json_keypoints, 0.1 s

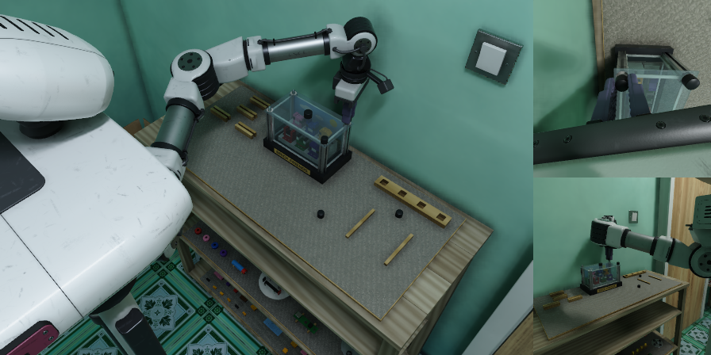R 822 -17 168, 0 1 -100, -96 -27 -1, 17. Base. Camera 65 -507 946, 45 48 -75, 70 -72 -4
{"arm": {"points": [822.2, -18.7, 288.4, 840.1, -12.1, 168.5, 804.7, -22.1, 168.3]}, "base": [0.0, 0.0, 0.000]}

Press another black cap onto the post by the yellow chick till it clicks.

{"arm": {"points": [822.2, -18.8, 280.9, 832.0, -14.5, 161.0, 812.7, -19.9, 160.9]}, "base": [-0.2, -0.2, 0.000]}
